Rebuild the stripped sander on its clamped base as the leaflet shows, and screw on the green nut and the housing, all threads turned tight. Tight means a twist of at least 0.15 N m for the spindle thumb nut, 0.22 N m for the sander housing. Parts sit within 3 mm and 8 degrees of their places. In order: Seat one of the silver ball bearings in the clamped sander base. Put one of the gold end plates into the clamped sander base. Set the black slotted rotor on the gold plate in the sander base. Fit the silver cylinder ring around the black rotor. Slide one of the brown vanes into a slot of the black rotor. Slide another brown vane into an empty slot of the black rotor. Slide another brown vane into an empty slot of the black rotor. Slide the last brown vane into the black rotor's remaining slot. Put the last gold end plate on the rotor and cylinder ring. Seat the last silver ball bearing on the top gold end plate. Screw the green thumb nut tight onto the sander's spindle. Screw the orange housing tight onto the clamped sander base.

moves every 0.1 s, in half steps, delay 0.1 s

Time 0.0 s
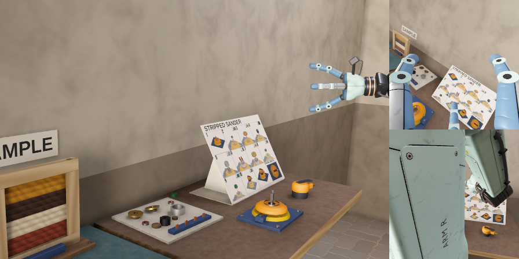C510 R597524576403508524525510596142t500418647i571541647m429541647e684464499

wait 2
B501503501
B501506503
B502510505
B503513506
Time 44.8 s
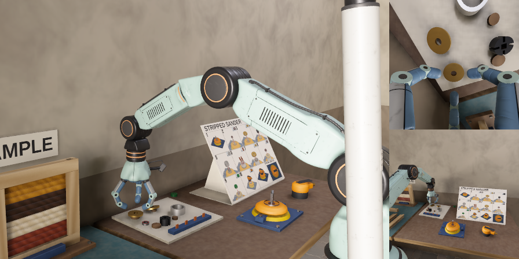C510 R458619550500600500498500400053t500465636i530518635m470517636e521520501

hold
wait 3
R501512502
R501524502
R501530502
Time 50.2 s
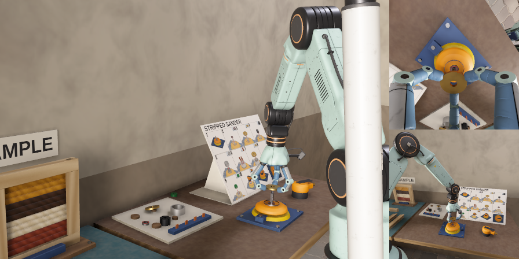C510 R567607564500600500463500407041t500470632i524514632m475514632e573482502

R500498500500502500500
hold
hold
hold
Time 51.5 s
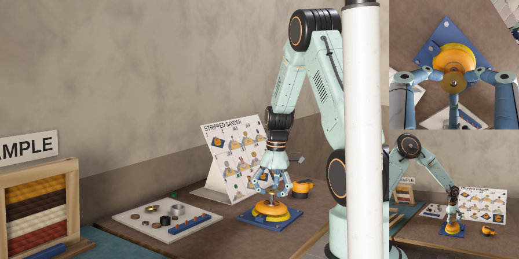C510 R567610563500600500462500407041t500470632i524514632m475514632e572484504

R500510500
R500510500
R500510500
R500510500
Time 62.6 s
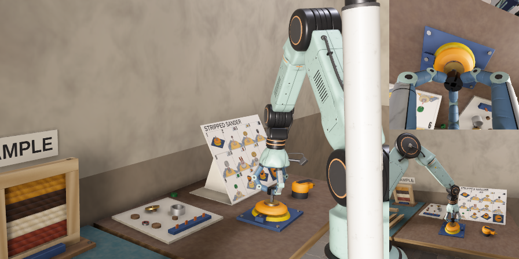C510 R567609564500600500425500434027t500477632i519510632m481509632e572483504

R498510501
R500510500
R500512500
R498512501
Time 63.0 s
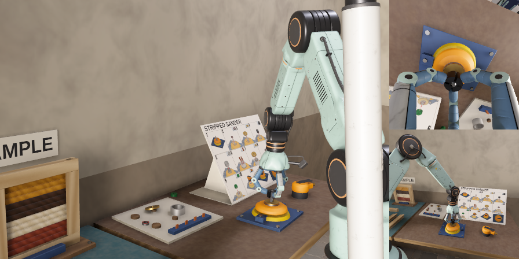C510 R567611563500600500425500434027t500477632i519510632m481509632e572484505

R498510501
R498510501
R500512500
R500512500
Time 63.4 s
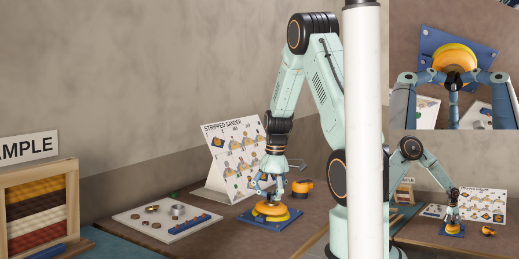C510 R567614563500600500425500434027t500477632i519510632m481509631e572486506

R498508501i491494494m509496495
hold
hold
R500504500t500511494i484491488m516491489
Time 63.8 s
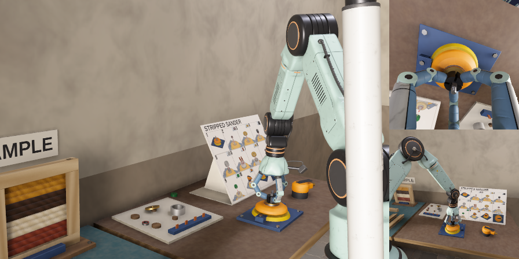C510 R567615563500600500425500434027t500477632i519510632m482510631e572486507

Rt500518489i476486479m524487480
R500506500t500519488i475486478m525486479
R498508501
R498510501t500519488
R500512500
R500512500
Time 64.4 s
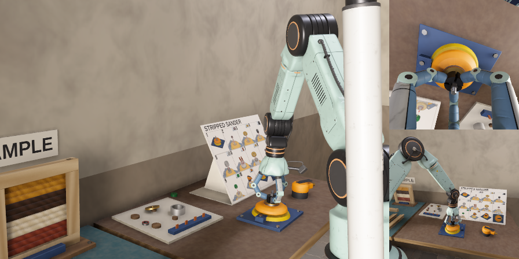C510 R567615564500600500425500434027t500478631i519510631m482510631e572486507

R500514500
hold
R498516501
R498518501
R500520500
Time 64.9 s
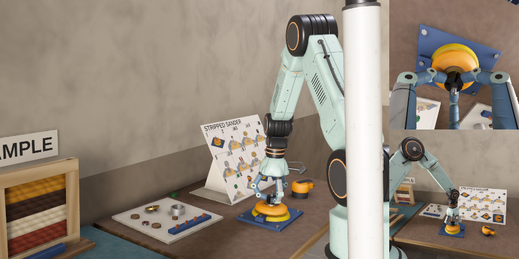C510 R567616564500600500425500434027t500478631i519510631m482510631e572487508

hold
R500522500
R498524501
R498522501
R500518500
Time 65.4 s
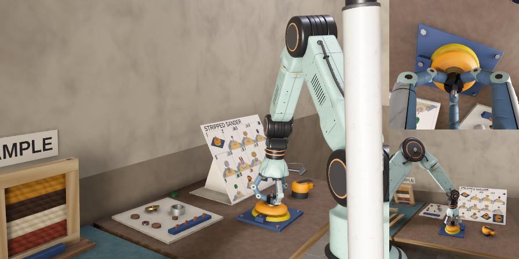C510 R567617564500600500425500434027t500478631i520510631m482510631e571487508

R500518500
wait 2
R500510500t500510495i485492491m515492491
R500504500t500499500i499499500m501500500
R500502500t500498500i501501500m499501500
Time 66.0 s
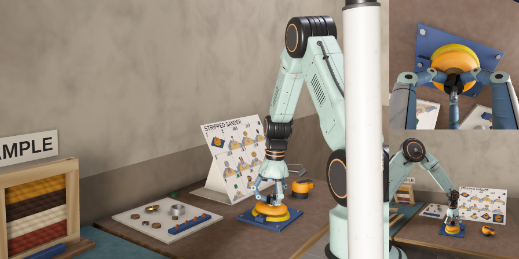C510 R567618564500600500425500433027t500478631i520510631m482510631e571488509

R500502500t500496500i503502500m497502500
Rt500491502i509506503m490506503
R500500500t500487506i512508506m487508506
Rt500487506i513509507m486509506
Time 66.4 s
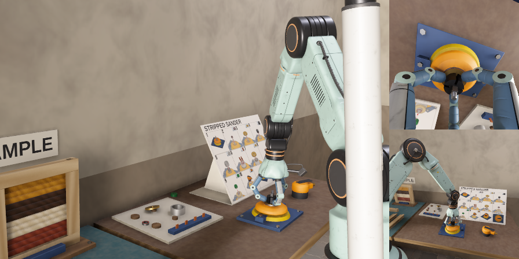C510 R567618564500600500425500434034t500473631i522511631m479511631e571488509

R499498498t500494503i511509507m491506504
R499482498t500501499i506505503m499501500
R499458498t500503499i500501501m502499500
R494434499i497498498
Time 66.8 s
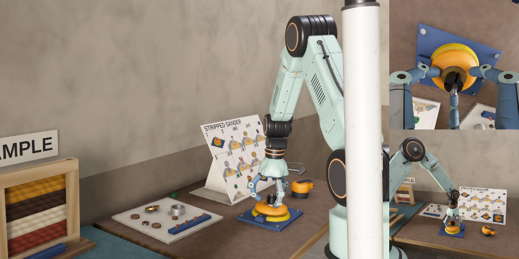C510 R567616564500600500425500434061t500463636i535521638m467519637e572487507

R480424498500498500500t500500501i496497498
R442456496500490500500
R402494495500482500500
R381516495499474498500
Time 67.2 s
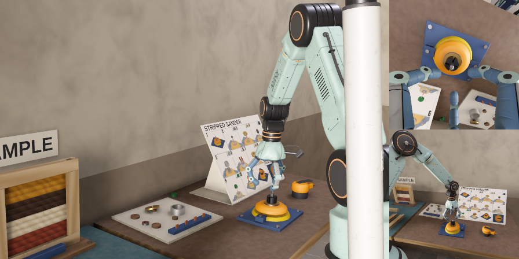C510 R561603563500600500427500431055t500465636i531518637m469518637e570481500

R377522496500468500500
R378522495501468502500
R381522495500468503500
R381522495498466501500
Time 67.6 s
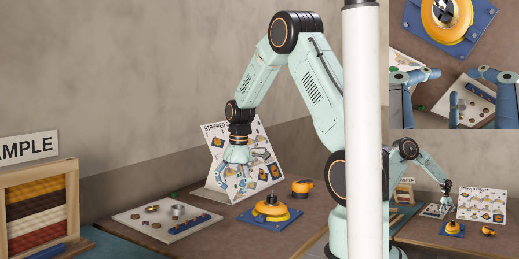C510 R534607562501600500444500417055t500465637i531518636m469518637e559486502

R381524495500466500500
R387526495501470502500
R398526494500474503500
R417528497500480503500
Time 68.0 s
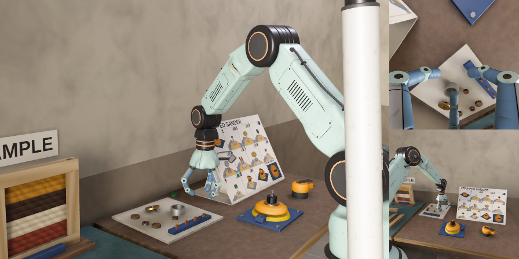C510 R509612561501600500466500406055t500465637i531518636m469518637e546495504

R432528497501488502500
R448524497501494502500
R462518498
R482510500
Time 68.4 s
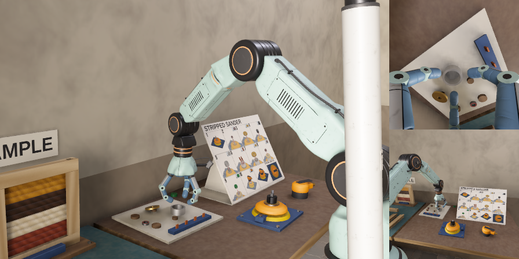C510 R493618561501600500476500403055t500465637i531518636m469518637e538504506

hold
R500500500
hold
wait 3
R503510500
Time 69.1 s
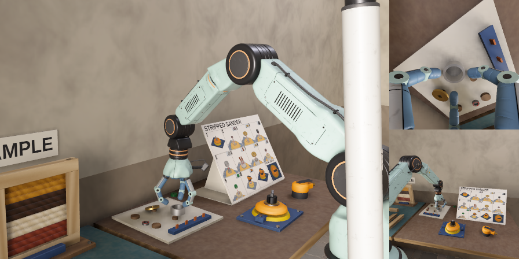C510 R491619561500600500476500403055t500465637i531518636m469518637e536505506

R506520501
R504526502
R501528502
R500522500
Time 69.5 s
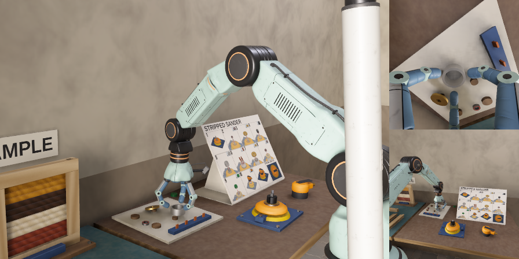C510 R491622561500600500476500403055t500465637i531518636m469518637e536507507

R500514500
R500508500
hold
hold
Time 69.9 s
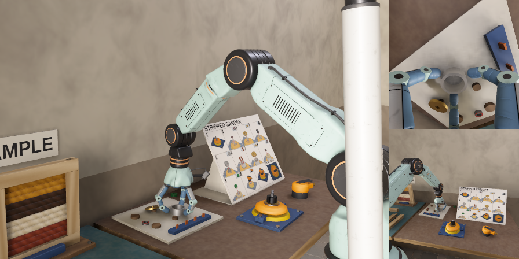C510 R491626561500600500476500403055t500465637i531518636m469518637e535509508

hold
Rt500504496i495497496m505497496
hold
hold
Rt500502499i497498499m503498499
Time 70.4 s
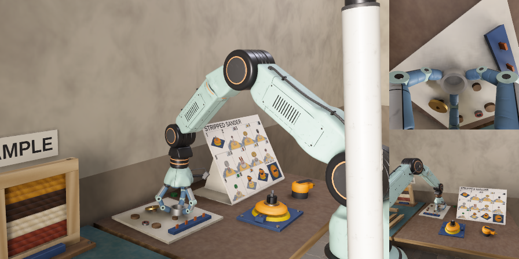C510 R491626561500600500476500403047t500468633i527516633m473516634e535509508

Ri495497500m504498499
Ri499500500m501500499
Rt500500502i497498498m504498498
Rt500503500i494497496m508496496
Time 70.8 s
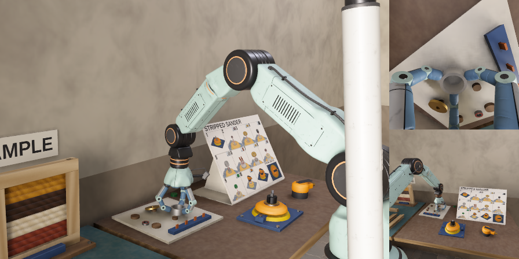C510 R491626561500600500476500403045t500468633i526515633m474515633e535509508

Rt500506499i490495495m510494495
Ri491496496
R500488500t500506498
R500468500
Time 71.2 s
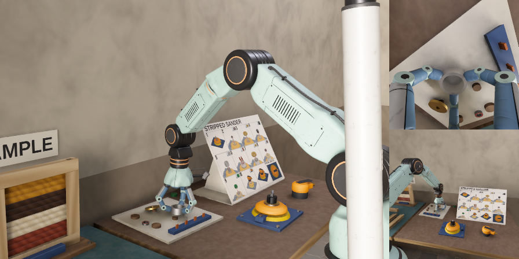C510 R491626561500600500476500403042t500469634i525513632m475514632e535509508

R503442500
R510418499
R533410502500502500500
R565416503500504500500
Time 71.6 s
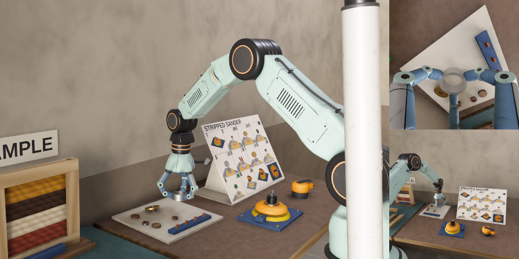C510 R493612561500600500476500403042t500469634i524514632m475514632e538502505

R595436504499506498500
R614466506499508498500
R624490506500508500500
R624498506500508500500
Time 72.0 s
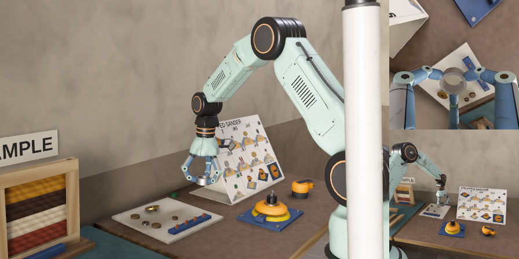C510 R515601562500600500471500404042t500469634i524514632m475514632e550490501

R624500506499508498500
R626500504499506498500t500506497i493496497m508495497
R619500505499506498500
R614500506500506497500
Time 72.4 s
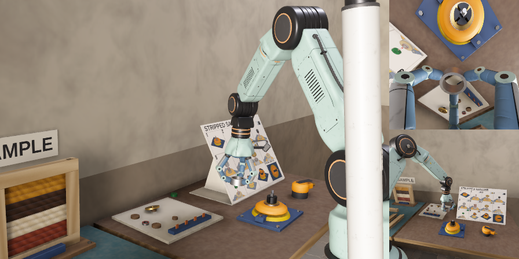C510 R542601563499600500466499406042t500469634i525513632m475514632e562483499

R603500505500506497500
R586500504
R565504503
R544512503
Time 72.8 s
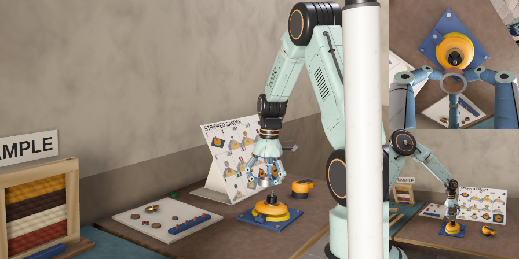C510 R563601563499600500463500407042t500469634i525513632m475514633e571480499

R524514501
R508508501
hold
hold
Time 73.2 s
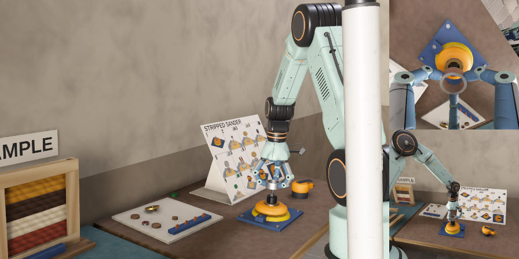C510 R567603564500600500463500407042t500469634i525513632m475514633e573481500

hold
hold
Rt500507496m507495496
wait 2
R499502498
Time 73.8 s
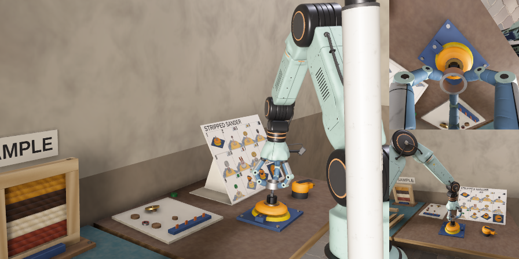C510 R567603564500600500463500407042t500470633i525514632m475514633e573481500

R499506498503500500500
R499510498
R499510498
R499510498501500502500
